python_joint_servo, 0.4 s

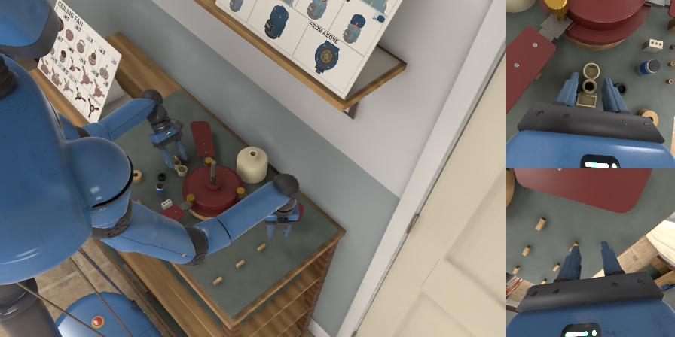R joints 3 24 71 0 -94 125, 580 -240 887, 1 0 -100, 79 -62 0, 38. L joints 14 18 66 33 -92 76, 527 198 850, 0 -56 -83, -100 -1 0, 45. Torso joints 775. Base. Camera -131 -797 2284, 45 44 -78, 75 -66 6
right.servo_j([0.048, 0.415, 1.235, -0.001, -1.644, 2.187])
right.gripper.move(0.038)
left.servo_j([0.236, 0.314, 1.151, 0.579, -1.609, 1.324])
left.gripper.move(0.045)
torso.move(0.775)
base.move(0.000, 0.000, 0.000)

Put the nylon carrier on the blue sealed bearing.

left.servo_j([0.235, 0.320, 1.116, 0.577, -1.584, 1.308])
